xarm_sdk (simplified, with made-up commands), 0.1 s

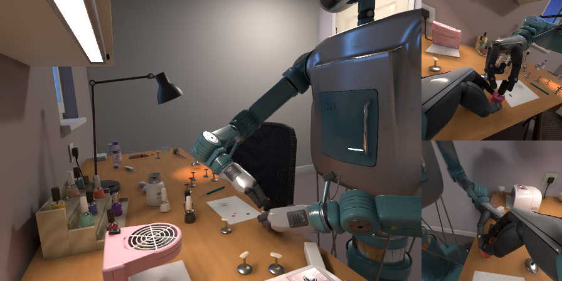R 382 0 60, -62 6 -79, 9 100 0, 12, tips 15 28 124, 15 66 125, 6 44 74. L 377 7 21, 0 -88 -47, -100 0 0, 10, tips 15 -29 124, 16 -64 125, 7 -45 63. Camera 668 566 339, -25 -95 -17, -96 26 -5
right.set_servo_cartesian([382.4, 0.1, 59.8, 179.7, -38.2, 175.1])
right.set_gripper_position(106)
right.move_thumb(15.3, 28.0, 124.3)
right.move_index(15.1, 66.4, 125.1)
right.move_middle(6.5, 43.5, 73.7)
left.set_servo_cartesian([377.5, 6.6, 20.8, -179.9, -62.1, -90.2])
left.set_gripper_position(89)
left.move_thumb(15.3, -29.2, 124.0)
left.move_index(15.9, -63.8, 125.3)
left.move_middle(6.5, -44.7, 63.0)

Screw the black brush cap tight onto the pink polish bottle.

right.set_servo_cartesian([384.2, -0.1, 59.5, 179.6, -45.7, 175.2])
right.set_gripper_position(56)
right.move_thumb(15.4, 30.0, 124.3)
right.move_index(15.0, 62.7, 125.0)
right.move_middle(6.3, 43.9, 73.2)
left.set_servo_cartesian([377.5, 6.5, 20.1, -179.8, -62.1, -90.2])
left.set_gripper_position(0)
left.move_thumb(19.1, -63.8, 108.6)
left.move_index(21.9, -27.9, 107.4)
left.move_middle(6.5, -44.7, 63.1)
